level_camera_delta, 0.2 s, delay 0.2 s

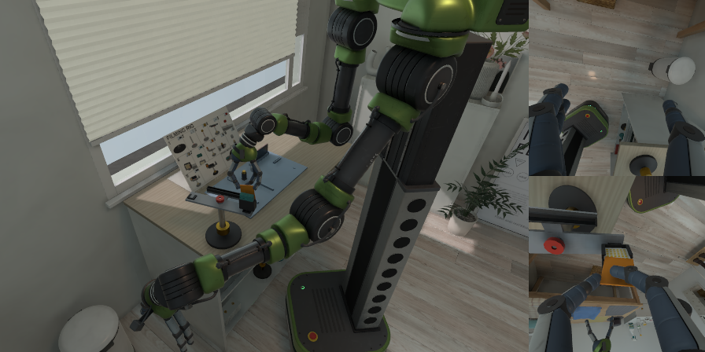R -59 710 881, 5 91 -41, 99 -10 -11, 29, tips 0 -29 145, 12 -1 143, -12 34 147. L -243 783 405, -9 100 -4, -84 -6 54, 126, tips 0 75 145, 12 -74 147, -12 -74 147. Base. Camera 1803, 1 60 80, 100 -1 0

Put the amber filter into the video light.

R498503500501500503485t500508498i500500500m500486497 L500500500500500500500 B500500500
